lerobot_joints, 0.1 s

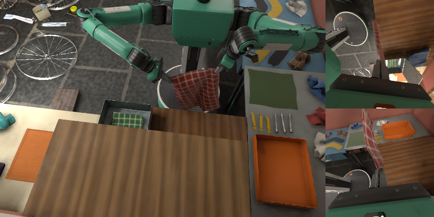R joints 115 59 -105 117 -46 50 -44, 506 -128 337, 4 75 -66, 100 -2 5, 2. L joints 120 37 -86 103 124 -89 143, 498 89 445, -1 -29 -96, 95 -29 8, 2. Torso joints 578. Base. Camera 1161 -70 1277, -46 -7 -88, -13 99 -1
{"right_j1.pos": 115.2, "right_j2.pos": 58.9, "right_j3.pos": -104.6, "right_j4.pos": 117.3, "right_j5.pos": -46.1, "right_j6.pos": 49.8, "right_j7.pos": -44.4, "right_grip.pos": 2, "left_j1.pos": 119.6, "left_j2.pos": 37.2, "left_j3.pos": -86.5, "left_j4.pos": 102.6, "left_j5.pos": 124.3, "left_j6.pos": -89.4, "left_j7.pos": 143.1, "left_grip.pos": 2, "t1.pos": 577.6, "forward.pos": 0.0, "left.pos": 0.0, "turn_left.pos": 0.0}

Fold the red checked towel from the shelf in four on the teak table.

{"right_j1.pos": 120.9, "right_j2.pos": 57.5, "right_j3.pos": -106.1, "right_j4.pos": 119.9, "right_j5.pos": -51.0, "right_j6.pos": 53.5, "right_j7.pos": -37.2, "right_grip.pos": 1, "left_j1.pos": 117.8, "left_j2.pos": 42.5, "left_j3.pos": -85.6, "left_j4.pos": 108.6, "left_j5.pos": 124.1, "left_j6.pos": -84.8, "left_j7.pos": 145.0, "left_grip.pos": 0, "t1.pos": 577.7, "forward.pos": -0.1, "left.pos": 0.0, "turn_left.pos": 0.0}
